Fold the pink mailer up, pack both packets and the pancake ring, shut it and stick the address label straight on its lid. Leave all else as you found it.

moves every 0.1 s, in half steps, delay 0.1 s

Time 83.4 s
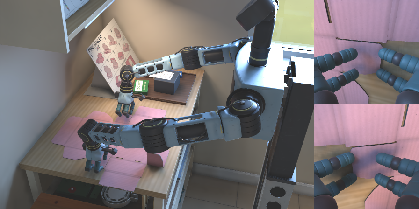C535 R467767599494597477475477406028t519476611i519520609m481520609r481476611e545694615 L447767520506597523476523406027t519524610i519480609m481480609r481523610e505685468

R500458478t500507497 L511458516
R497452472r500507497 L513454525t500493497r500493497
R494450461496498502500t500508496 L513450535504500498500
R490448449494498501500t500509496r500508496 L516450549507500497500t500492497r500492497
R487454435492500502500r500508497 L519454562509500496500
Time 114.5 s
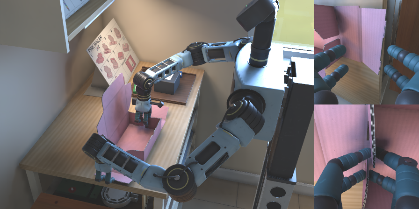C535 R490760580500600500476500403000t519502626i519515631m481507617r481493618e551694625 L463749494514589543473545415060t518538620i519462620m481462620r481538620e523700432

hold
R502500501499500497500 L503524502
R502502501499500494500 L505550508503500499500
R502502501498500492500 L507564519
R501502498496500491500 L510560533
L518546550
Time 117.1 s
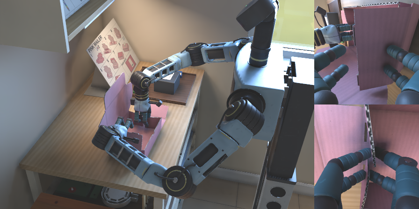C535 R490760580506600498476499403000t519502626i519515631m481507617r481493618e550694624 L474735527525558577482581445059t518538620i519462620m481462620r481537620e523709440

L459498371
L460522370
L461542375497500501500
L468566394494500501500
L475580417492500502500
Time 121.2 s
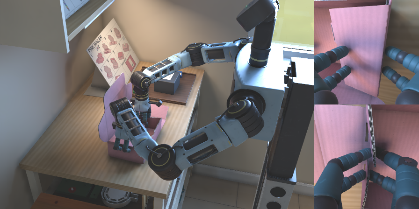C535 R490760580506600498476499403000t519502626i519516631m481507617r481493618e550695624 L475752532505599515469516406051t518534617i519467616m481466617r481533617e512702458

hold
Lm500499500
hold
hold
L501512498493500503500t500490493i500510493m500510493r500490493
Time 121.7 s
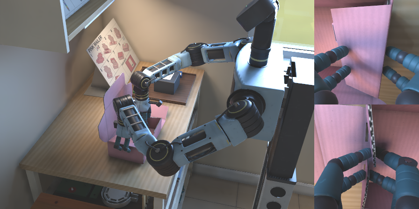C535 R490760580506600498476499403000t519502626i519516631m481507617r481493618e550695624 L475753532503599510469511406051t518534617i519467616m481466617r481533617e511702459

L501522498488500504500m500511492
L500530496488500504500t500501500i500510493m500510493r500501500
L500532496i500509497m500508497
L502534494t500496498i500504499m500503500r500494498
L500530493
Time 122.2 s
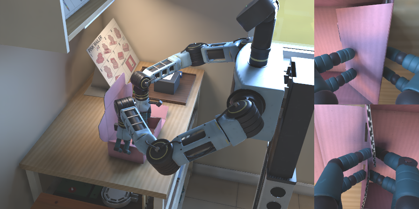C535 R490760581506600498476499403000t519502626i519516631m481507617r481493618e550695624 L475758531501600504469504405035t519530614i519479609m481478610r481530614e511703461

L499526490t500493495m500500499r500491495
L499524490t500496497i500502498m500502497r500494496
L499524490t500496498i500504497m500504497r500495497
L498520492497500501500t500494497i500506497m500506497r500493496
L499518490i500505498r500493496
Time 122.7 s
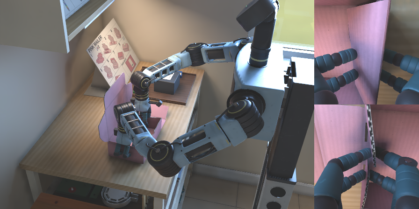C535 R490760580506600498476499403000t519502626i519516631m481507617r481493618e550695624 L474762529501600504469504405023t519521608i519482607m481481607r481521608e512704461

L499514490494500501500t500495498i500505498m500505498r500493497
L498514489493500503500i500505498m500505498
L499516487491500504500t500497499i500505498m500505498
L499520487i500505498m500505498r500496499
L499524487493500503500t500498499i500505498m500505498
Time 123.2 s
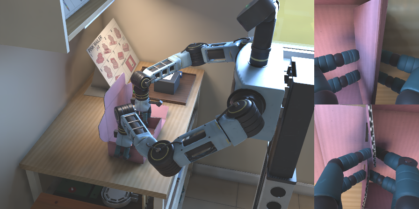C535 R490760581506600498476499403000t519502625i519516631m481507617r481493618e550695623 L474764528499600500469500405015t519517607i519485605m481485605r481516606e512704462

L498524489494500501500t500498499i500504499r500496499
L498524489492500502500t500498498
L499522490492500502500t500497498m500503500r500496498
L499522490491500504500i500503500
L499522490491500504500i500504499m500504499r500495497
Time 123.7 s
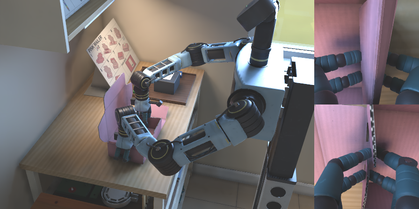C535 R490760580505600498476499403000t519502625i519516631m481507617r481493618e550695623 L474768527498600495469494405011t519515606i519488603m481488603r481514604e512705463

L498522489491500504500t500498498
L499520490492500502500t500498497m500504499r500495498
L499522490493500500500t500498498m500502500r500497499
L499522490494500501500t500500499i500500502m500500502r500499501
L499522490496500500500i500498502m500498502r500500501
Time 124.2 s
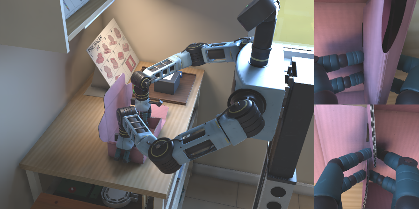C535 R490760581505600498476499403000t518503625i519516631m481507617r481493618e550695623 L473769526496599489469488405007t519514606i519490602m481490602r481512603e512704465

L499522490t500502500i500497503m500497503r500501502
Lt500497499i500502502m500502502r500497501
hold
L499516490501500498500t500496499i500504500m500504500r500495500
Lt500499500i500501500m500501500r500497500
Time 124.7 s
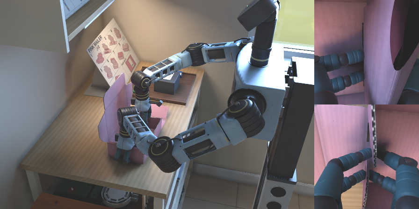C535 R490760581505600498476499403000t518503625i519516631m481507617r481493618e550695623 L473770526494599487469486406006t519513606i519490605m481490605r481512605e512705466

Lt500500501i500499501m500499501r500500501
R499500497 L499500497500500500500t500501501i500498501m500498501
Li500498502
Lt500499500i500500501m500501501r500498500
L499502497i500501501
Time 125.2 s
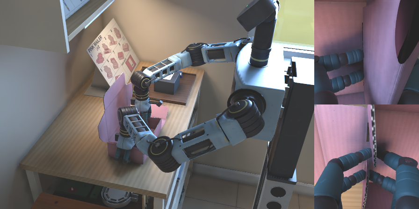C535 R490760580506600498476499403000t519503625i519516631m481507617r481493618e550695623 L473770526494599486469485406008t519513607i519489606m481489606r481513607e512704467

hold
Lt500499500r500498500
Lt500500501i500499501m500499501r500499501
L498512492504500498500m500498501r500500501
R501502498 L496522488506500494500i500498502
L495524485
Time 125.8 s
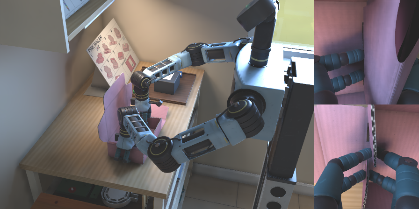C535 R490760580505600498476499403000t519503625i519516631m481507617r481493618e550695624 L473770526494599487469485406007t519513608i519490606m481490607r481513608e512704466

Lm500497502r500501500
R497504498 Li500497503
hold
Lm500497503
Lt500501500
hold
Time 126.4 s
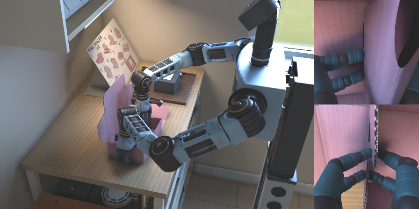C535 R490760581505600498476499403000t519503625i519516631m481507617r481493618e550695623 L473770526495599487469486406008t519514609i519490605m481490606r481514608e512705467

L497524486i500496503
L497526486
L497528486
L497530486
Lr500500501
L497530486
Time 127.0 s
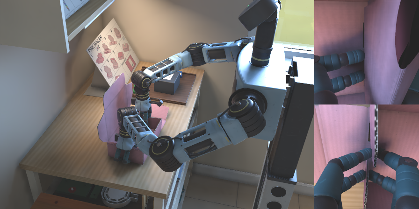C535 R490760581505600498476499403000t519503625i519516631m481507617r481493618e550695623 L473770526494599487469486406008t519514609i519490604m481490605r481514608e512705467

hold
hold
Li500496505
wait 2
L495530485
L495532485
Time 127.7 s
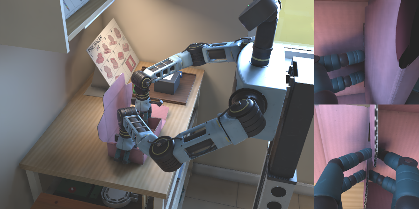C535 R490760581505600498476499403000t519503625i519516631m481507617r481493618e550695623 L473770526495599488469486406008t519514609i519491604m481490604r481514609e512705467

L495534485
hold
L495536485
hold
hold
hold
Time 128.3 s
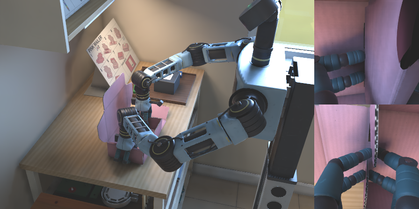C535 R491760581505600498476499403000t519503625i519516631m481507617r481493618e550695623 L473770526495599488469486406008t519514608i519491603m481490604r481514609e512705467

hold
Rt500498501i500492498m500495497r500506497
Rt500501500i500501500m500500501r500500501
Rt500499501i500502501m500502500r500498500
Rt500498501i500505501m500504499r500495499
Rt500481507i500515503m500513496r500487496
Rt500460507i500527501m500522493r500477492
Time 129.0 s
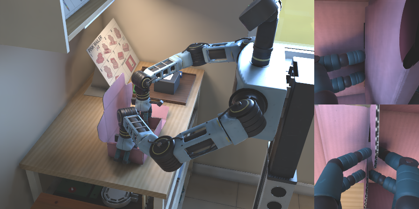C535 R491760581505600498476499403009t519496629i519521632m481512617r481488617e550695623 L473770526495599488469487406007t519514608i519491603m481491603r481514608e512705467

Rt500461504i500524500m500529504r500471503
Rt500474499i500515498m500521505r500480505
Rt500490498i500504498m500512506
Rt500499494i500498493m500504502r500497502
Rt500503490i500495489
